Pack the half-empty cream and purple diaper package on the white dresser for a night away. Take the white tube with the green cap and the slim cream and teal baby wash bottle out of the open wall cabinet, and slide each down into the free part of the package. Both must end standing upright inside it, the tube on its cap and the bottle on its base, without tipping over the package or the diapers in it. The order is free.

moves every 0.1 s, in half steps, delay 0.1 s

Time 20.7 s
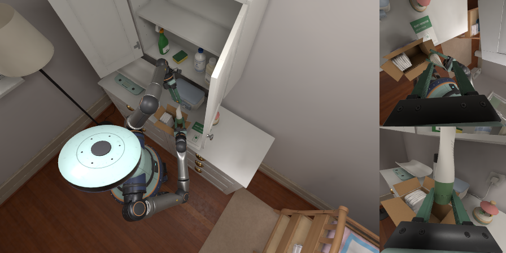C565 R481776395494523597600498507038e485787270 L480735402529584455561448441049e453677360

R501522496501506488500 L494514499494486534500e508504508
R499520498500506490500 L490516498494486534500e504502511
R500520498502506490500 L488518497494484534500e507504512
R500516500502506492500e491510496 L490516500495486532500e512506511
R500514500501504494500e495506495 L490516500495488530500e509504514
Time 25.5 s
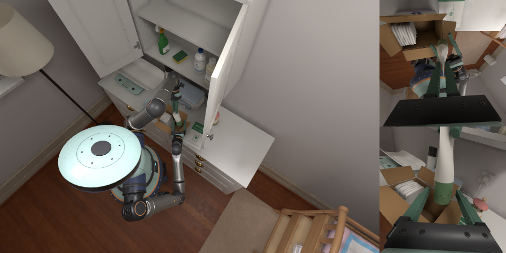C565 R480784394504522597599484499077e480793269 L475756395500588452588477458010e459681358

hold
hold
R501498488
R500492465
R498488446
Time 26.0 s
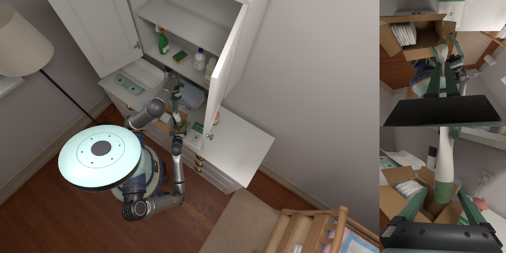C565 R480783391504523597599484499080e480793266 L475756395500588452588477458010e459681358

R497486436
R498488440 L497502503502502500500
R497488452 L493504513507508504500
R499492469 L485506519515512508500
R499496485 L480510522518516510500
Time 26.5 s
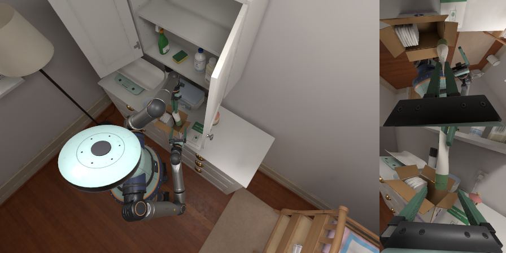C565 R480780377504523597599484499080e481794254 L473756397495590457586482452010e460682357

L477514521520516511500
L475516517520516511500e502506474
L477516511516514510500e497504477
L480514506513512507500e494500480
L487510503509506504500e493498486
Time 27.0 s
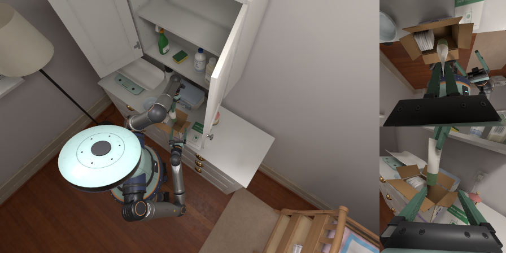C565 R480780377504523597599484499080e481794253 L467761401482595473580498440010e460684351

hold
hold
hold
L496522501500498502500
L493548503501496502500
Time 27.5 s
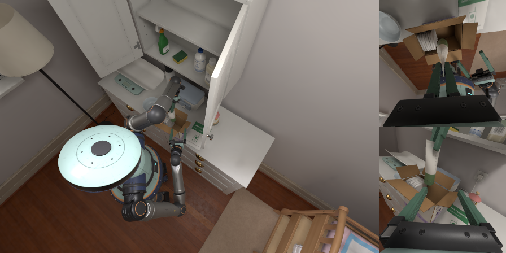C565 R480780377504522597599484499080e481794253 L466763401481595476580500440010e460684351

L496570501
L498580500
L498584500
L498584500e530524528
L500586500e530526532
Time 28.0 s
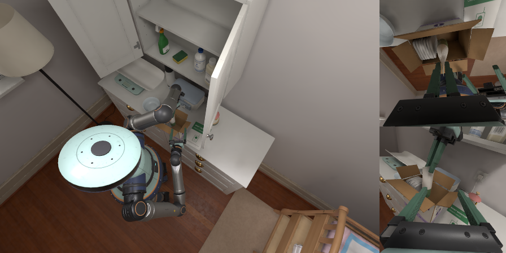C565 R480779377504522597599484499080e481794253 L466784401481595475580501441010e469690356

L500582502e530530532
L498576501e528532529
L498568500e527530527
L500552500e520524521
L500536500e513518515
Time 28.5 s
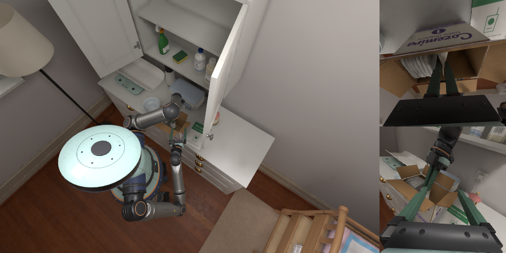C565 R480779377504522597599484499080e481794253 L466804401481595475580501441010e476699364

L500524500e508512510
L500520500e506510508
L500518500e506508508
L500518500e506510508
Le503506505
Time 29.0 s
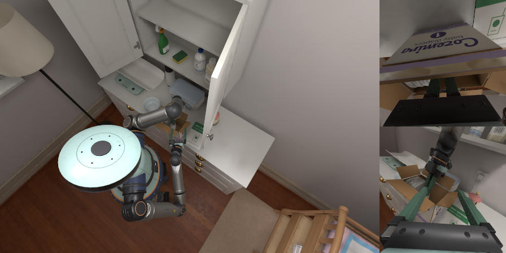C565 R480779377504522597599484499080e481794253 L466809401481595476580501440010e478701367

R500502500500500502500
hold
R501500502
L498512500502500500509
hold
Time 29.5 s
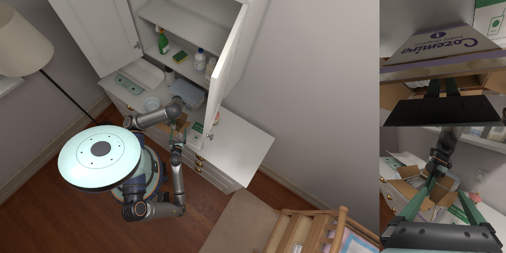C565 R480780377504522597599485499080e481794253 L466809401481595476580501440013e478701366

hold
hold
L500494500
L503470503
L505440503
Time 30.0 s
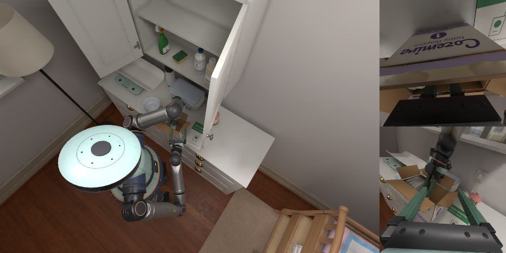C565 R480780377504523597599485499080e481794253 L466808402481595476580501440019e477701366

L505422503
L505416505
L506414508
L508412508498500501500
L506424508
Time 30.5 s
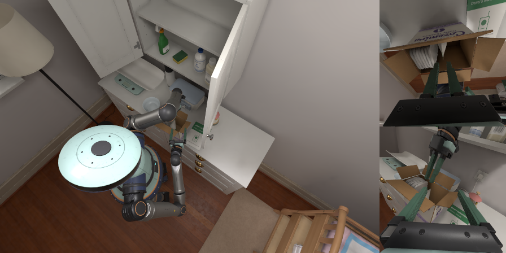C565 R480780377504523597599485499080e481794253 L467785403481595476580501441019e470691357

L504440507
L503466503
hold
L500500500
hold
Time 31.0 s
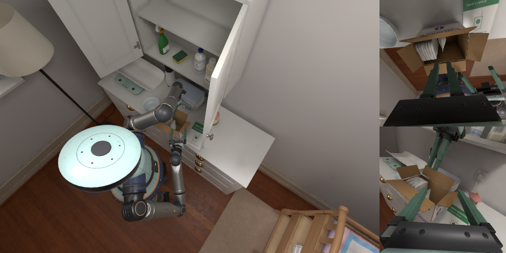C565 R480780377504523597599485499080e481794253 L468777404481595476580501441019e467689356

hold
hold
L494484525498502489540e481476526
L490464551497504477540
L490448568497508469540
L493440574498508465540
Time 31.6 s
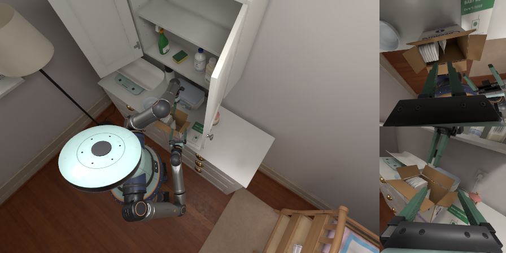C565 R480779377504523597599485499080e481794253 L466771411491596475579491439032e461682365

L498432571500508465540
L505428567502510464534
L517424559506510465500e449474531
L529416550510510465500e477488509
L546412531516508467500e500498482
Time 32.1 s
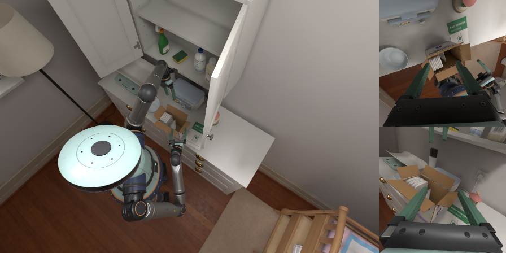C565 R480779377504523597599485499080e481794253 L468752429521595477566469432077e448674376

L560412516521508470500e511502462
L564424507525508473500e507500454
L563438503526508475500
L561452502527506473500
L555464503527506473500
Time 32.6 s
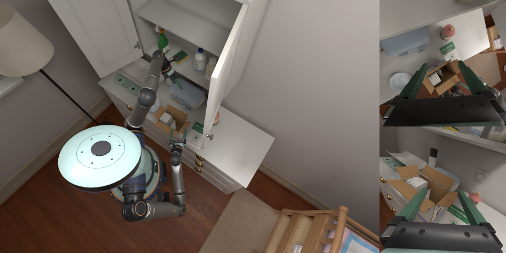C565 R480780377504523597599485499080e481794253 L483731433544590494552470420079e448674365

L551472504529508474500
L548478505528508476500
L546484507528508476500
L543488508529506474500
L541492508529508474500
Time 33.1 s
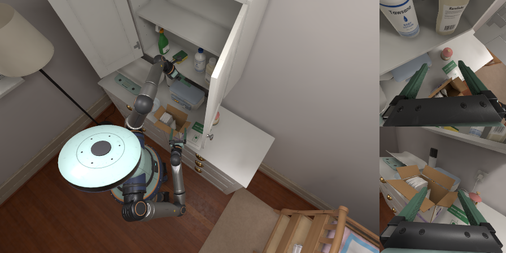C565 R480780377504523597599485499080e481794253 L497725434564576512540481410079e446673356

L539492507526508475500
L539496507526508475500
L535500508526506477500e485494501
L527500506521504482500e489494504
L518500504515504487500e504502501
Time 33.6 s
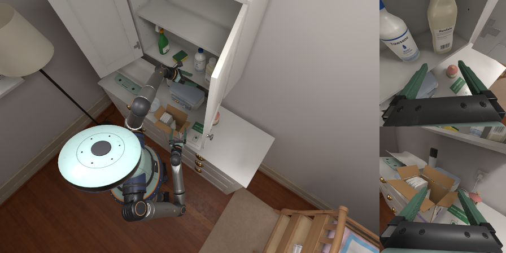C565 R480780377504523597599485499080e481794253 L507723436580555524531496405079e443672355

L510500502508504492500e511504498
Le506504499
L500500500500500500500
hold
L504500501
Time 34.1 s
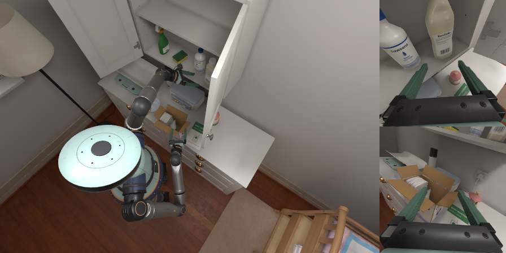C565 R480780377504523597599485499080e481794253 L509723436583550526530500404079e444673355

L527500506500498500500
L553502512500496500500
L572504519500494500500e538516513
L581502523500494500500e542520520
L582500526500494500500e544522523
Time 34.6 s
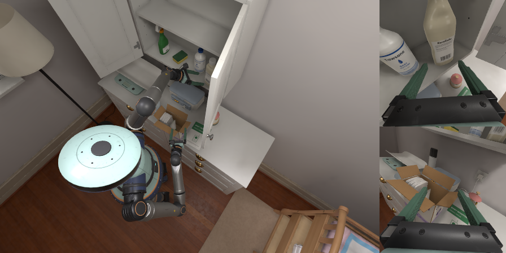C565 R480779377504523597599485499080e481794253 L521724440582550528533500405079e452677358

L575500524
L559500520
L539500515
L520500509
hold
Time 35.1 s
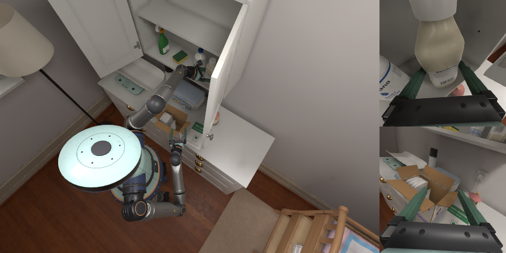C565 R480780377504523597599485499080e481794253 L537724445581551529534500406079e460681363

hold
L498498500500500498460
L500498500500500500460
L500500500500500500460
L500500500502500500490
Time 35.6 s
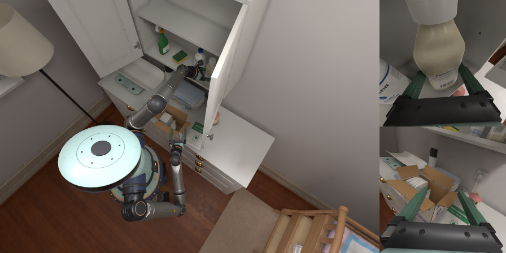C565 R480780377504523597599485499080e481794253 L537724445581550530534500406070e460681363

L500500500502500500490
L500500500500500500490
hold
hold
hold
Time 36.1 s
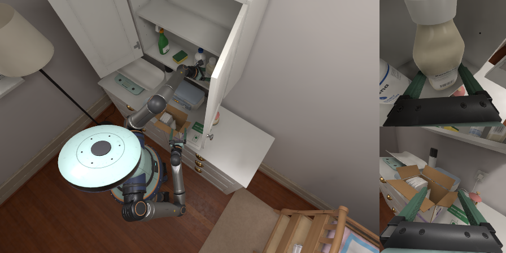C565 R480780377504523597599485499080e481794253 L537724445581550530534500406069e460681363

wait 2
L487492493
L472484487
R506492499503500503500 L453480481
R515484499505500505500 L436488477
R521478499504502507500 L421496469e452476466
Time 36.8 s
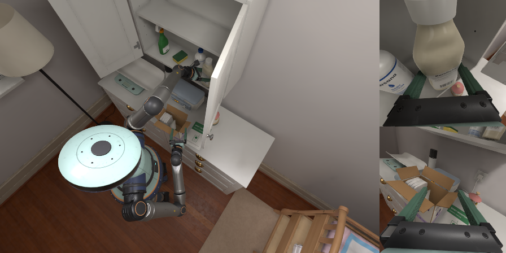C565 R481778377504521598599487499080e482794253 L527721441581550530535500406069e454678358

R523476499504502509500e515486497 L417508462500504500500e448476469
R527472500506502510500e517484498 L436538450498516501500
R531470501508502510500e515484499 L464568442495528503500
R534470504507502512500 L491588442493536504500
R534468504505504512500 L503590443491538502500e524506547
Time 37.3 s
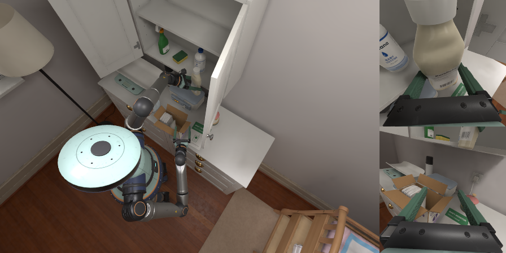C565 R489770377504516599600497497080e486790253 L514734428584552514518498402069e447674357

R532470505505504512500 L502582439491536502500e539518536
R533472508505504512500 L495568433493534503500e530514528
R533476510504504509500 L489556423493536503500e515506524
R526480512504504507500 L485548416491536504500e506504520
R522484513503504507500 L479538413491534504500e502502509
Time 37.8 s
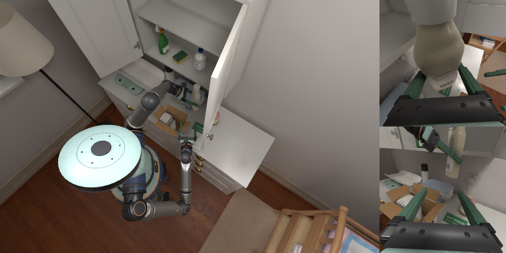C565 R497763380506512599600506493080e489787256 L513753409582554482485491402069e453677365

R521488515501504504500 L478528411493534504500
R517494514500504502500 L479518423493528503500
R511500513500504502500 L481510440493520503500
R506500508 L489504469498510501500
L496500489500504500500
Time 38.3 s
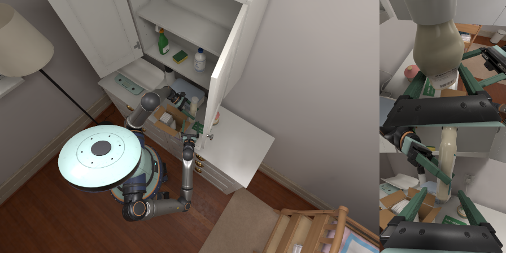C565 R501762383508512599599509490080e489785260 L508758392575554462464486408069e453677363

hold
hold
R501504521498504500500
R504506542498506500500
R507508557498506501500
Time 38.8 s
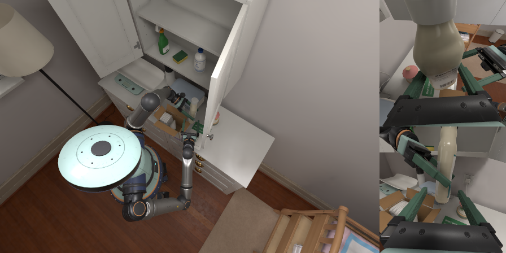C565 R502762387511513599599509488080e488786265 L508757392575554462464486408069e453677364

R507508557498504500500
R506506545498502500500
R505504532
R502502517500502500500
hold
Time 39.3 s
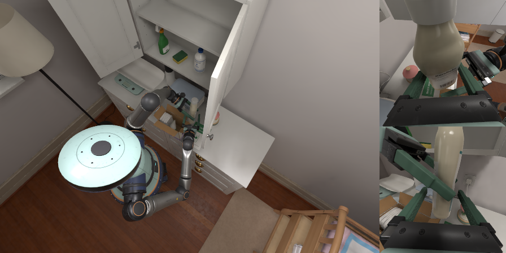C565 R503764398513514598599509486080e486783275 L508758392575554462464486408069e453677364

hold
R500500500500500500460
R500500500500500500460
R500500500500500500460
R500498500500500500460
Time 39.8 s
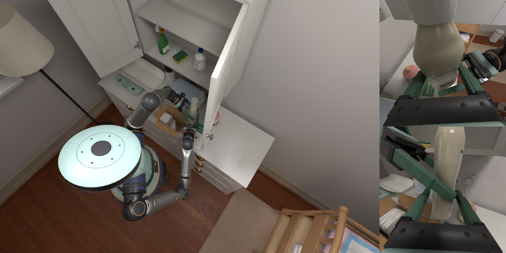C565 R503764398513514598599509486056e486784275 L508758392575554462464486408069e453677364

R500500500500500500460
R500500500500500500460
R500500498500500500490 L498500500
R500500498500500500490
R500500500500500500490
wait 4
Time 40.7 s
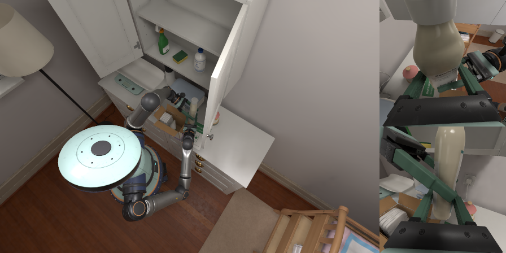C565 R503764398513514598599509486045e486784275 L508758392575554462464486408069e453677364

L498500500500500500511
hold
hold
hold
L490492506
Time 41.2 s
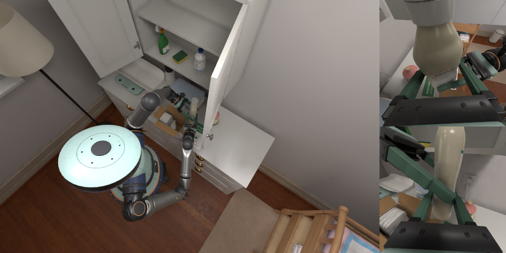C565 R503765398513515598598509486045e486784275 L508758392575554462464486408080e453677364

L472478516e493496496
L451464523e489494493
L437454530
R498498500501500496500 L445446534501504504500
R496500501500500492500 L463438536506510510500
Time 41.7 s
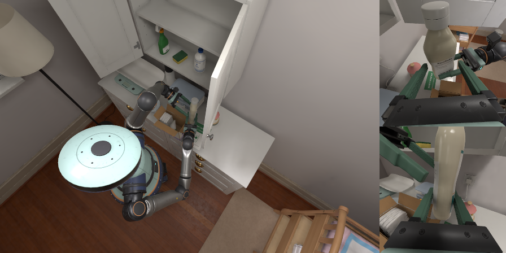C565 R503764398513514598599508486045e486784275 L496748398574555462463486408080e448674364

R493506503498500489500 L484434531512514517500
R493510504499502487500 L496430524515516522500
R495512505499502485500 L500428518515518522500
R494512507497502485500 L497428514513518522500
R499512506497502487500 L494436509510516519500
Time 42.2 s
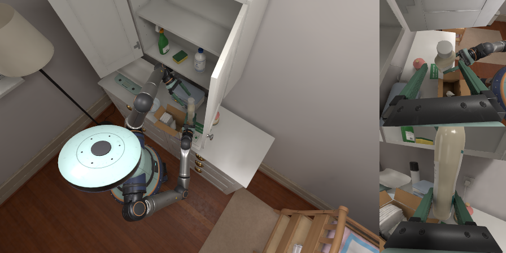C565 R502767400516514598599496484045e484785276 L493729405557572460452490413080e446673360

R499512504498502491500 L493448503509512514500e489496504
R500510502499502494500 L496466501506508508500e485494505
L498484501e491496504
R500498500 L500496500500500500500e498498501
hold
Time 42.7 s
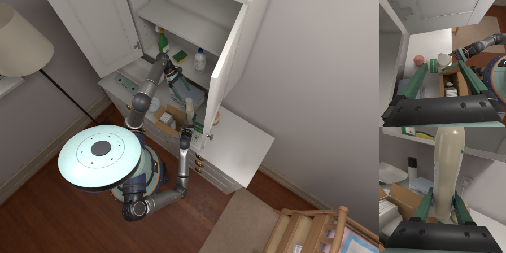C565 R501769400518514597598491483045e483786276 L492721405549578461448490415080e444672360

hold
hold
hold
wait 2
L501518494503494497500
L505536487503490495500
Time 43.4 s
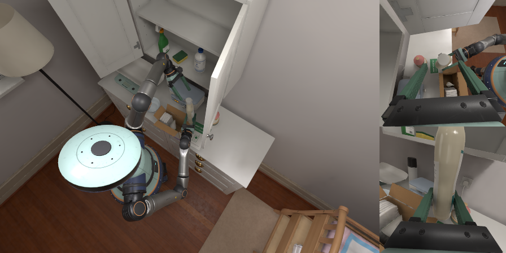C565 R502769400518514597598491483045e483786276 L492722405550578462449491414080e444672359

R500496498 L518546477503492497500
L528550476
L529546480
R500500500 L522534487
L510516492
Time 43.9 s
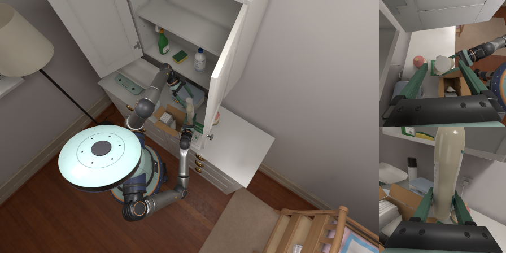C565 R502769400518514597598491483045e484786276 L498734400552578465452493412080e448675353

L503504497
hold
L500500500500500500460
L500500500500500500460
L500500500500500500460
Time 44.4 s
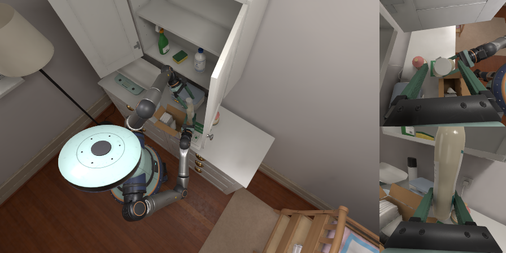C565 R502769400518514597598491483045e483786276 L499735399553578465452493412068e449675353

L500500500500500500460
L500500500500500500460
L500500500500500500460
L500500500500500500460
L500500500500500500490
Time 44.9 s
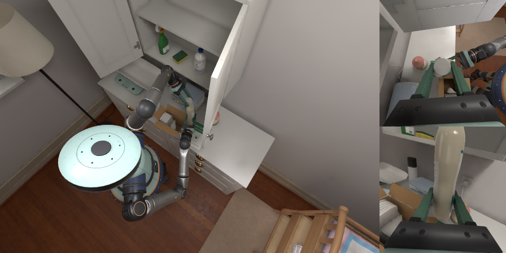C565 R502769400518514597598491483045e483786276 L499734399552577465452492413039e449675353

L500500500500498500490
L500502500502498500490
R500496500500500500500 L500502500502500499500
L500502500
hold
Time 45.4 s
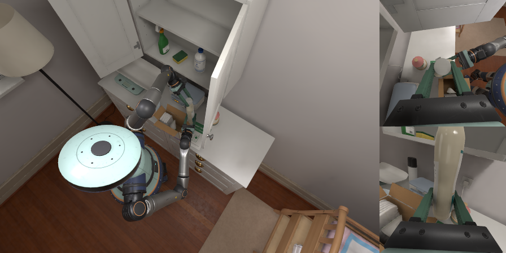C565 R502769400518514597598491483045e484786276 L499734399553577465452492413039e449675353

hold
hold
R498496500500500500535
hold
R500504498
hold
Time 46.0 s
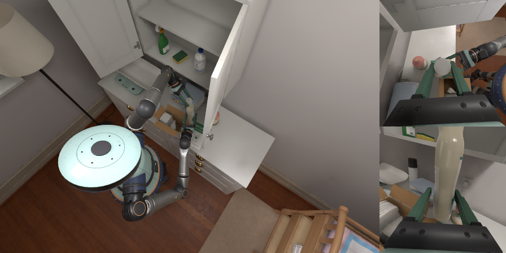C565 R501768400518514597598491484067e484786276 L499735399553578465452493412039e449676353

hold
hold
R499500487
R496496466
R492494447e509512455
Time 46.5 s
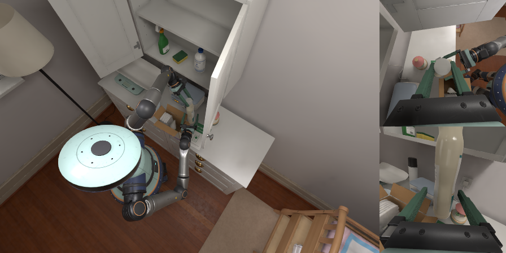C565 R501768397518514597598491483080e484787273 L499735400553578465452493412039e449675353

R488492436
R488492440 L491496502500504500500
R491492451 L478494507503514503500
R495494468 L465494510505524503500
R497498487 L457496508507530504500
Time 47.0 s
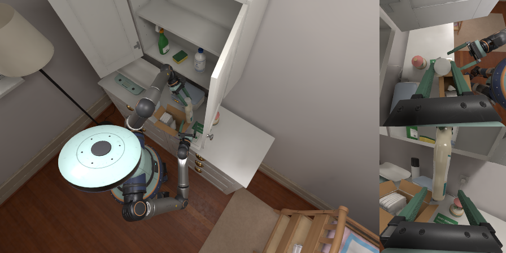C565 R499766383518514597598491483080e485790262 L495734401548580462444494417039e448675356

R499500498 L451500501507534504500
L448506492509534504500
L450522478510532502500
L451542462510532502500
L462552460510526502500
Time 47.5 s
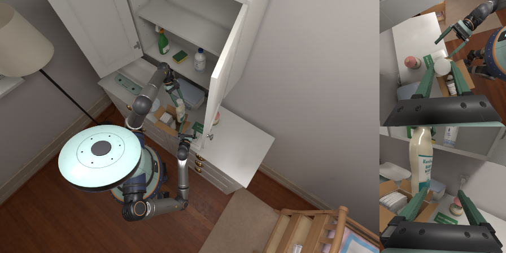C565 R499766383518514597598491484080e485790261 L482739397533584458422499437038e445673355

L475554474506516501500e497500485
L488540489
L495516497500502502500
L498502500
hold
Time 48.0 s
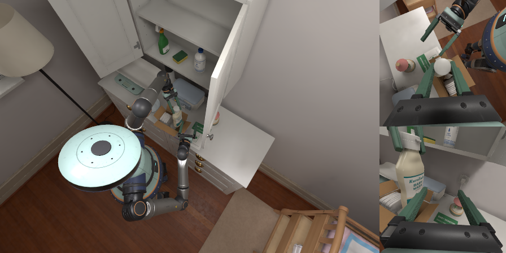C565 R498766383518514597598491484080e485790261 L478748393528586458418500443038e445673353

L500498500
hold
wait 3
L501520504500496498500
R500502500 L502544509500492498500
L503566507
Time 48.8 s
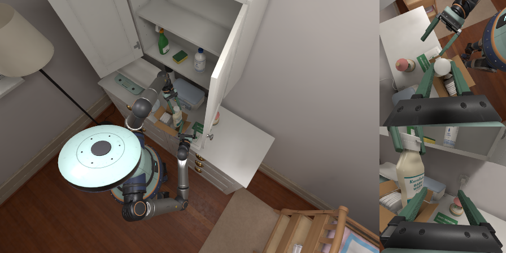C565 R498766383518514597598491484080e485790261 L478751394530586459419501442038e446674355

L500578502500498502500
L498582500
L498582500
L498582500
L498582501
